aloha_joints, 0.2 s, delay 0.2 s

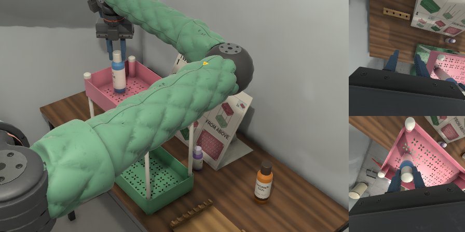R joints 90 -4 -88 89 89 -92 44, 640 336 1163, 0 0 -100, 74 -67 0, 28. L joints 73 75 -68 109 81 -86 30, 732 525 1173, 22 -1 -98, -5 -100 0, 40. Torso joints 809. Base. Camera -27 -769 1879, 51 62 -60, 78 -63 0
[1.282, 1.314, -1.183, 1.904, 1.419, -1.500, 0.516, 0.37, 1.566, -0.062, -1.528, 1.545, 1.553, -1.610, 0.771, 0.26, 0.809, 0.000, 0.000, 0.000]

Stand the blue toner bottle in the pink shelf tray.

[1.282, 1.314, -1.183, 1.903, 1.419, -1.499, 0.515, 0.37, 1.561, -0.062, -1.530, 1.545, 1.547, -1.608, 0.770, 0.00, 0.809, 0.000, 0.000, 0.000]
